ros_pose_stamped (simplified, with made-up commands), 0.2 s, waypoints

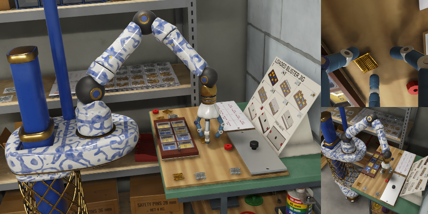R 509 -45 33, -1 0 -100, 64 -76 -1, 56, tips 0 -36 147, 31 18 147, -31 18 147. Base. Camera 195 -1430 766, 8 92 -39, 99 -12 -6
pose: {position: {x: 0.5090, y: -0.0452, z: 0.0328}, orientation: {x: -0.939, y: -0.343, z: 0.005, w: 0.002}}
gripper: {position: 0.0555}
thumb: {thumb_x: 0.0000, thumb_y: -0.0358, thumb_z: 0.1468}
index: {index_x: 0.0312, index_y: 0.0179, index_z: 0.1466}
middle: {middle_x: -0.0308, middle_y: 0.0176, middle_z: 0.1467}
base: {forward: 0.0000, left: 0.0000, turn_left: 0.000}

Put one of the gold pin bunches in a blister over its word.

pose: {position: {x: 0.5082, y: -0.0456, z: 0.0266}, orientation: {x: -0.940, y: -0.342, z: 0.005, w: 0.002}}
gripper: {position: 0.0423}
thumb: {thumb_x: 0.0000, thumb_y: -0.0268, thumb_z: 0.1468}
index: {index_x: 0.0242, index_y: 0.0139, index_z: 0.1466}
middle: {middle_x: -0.0228, middle_y: 0.0136, middle_z: 0.1468}
